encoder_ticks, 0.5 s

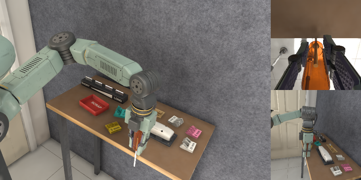R joints 12 108 82 110 70 91 -102, 383 -422 849, 0 0 -100, -36 -93 0, 25. Torso joints 543. Camera -137 -468 1406, 83 12 -55, 20 -98 9
2180,3274,2979,3302,2850,3086,887,25,543

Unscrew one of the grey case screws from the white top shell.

2188,3363,2878,3222,2741,3176,905,22,543
